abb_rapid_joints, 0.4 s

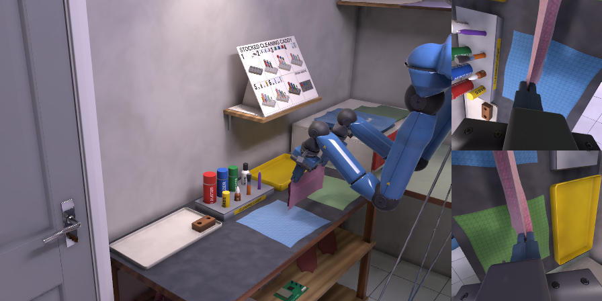R joints -35 17 109 -12 -107 -62, 507 27 166, 38 1 -93, 93 2 38, 3. L joints 3 6 124 1 -108 -91, 505 235 166, 37 1 -93, -93 -2 -37, 3. Torso joints 688. Base. Camera -414 1703 938, 61 -71 -36, -76 -66 0
T_ROB_R: MoveAbsJ [-34.9,16.7,109.4,-12.5,-106.8,-62.1], vmax, fine, tool0;
T_ROB_R: g_MoveTo 2.7;
T_ROB_L: MoveAbsJ [3.1,6.2,124.3,0.9,-108.5,-91.5], vmax, fine, tool0;
T_ROB_L: g_MoveTo 2.8;
Set_torso [687.8];
Set_base [0.0,0.0,0.0];

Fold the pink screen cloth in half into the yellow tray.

T_ROB_R: MoveAbsJ [-34.6,16.6,109.4,-12.4,-106.7,-62.4], vmax, fine, tool0;
T_ROB_R: g_MoveTo 0.0;
T_ROB_L: MoveAbsJ [2.6,6.3,124.0,0.6,-108.3,-91.1], vmax, fine, tool0;
T_ROB_L: g_MoveTo 5.3;
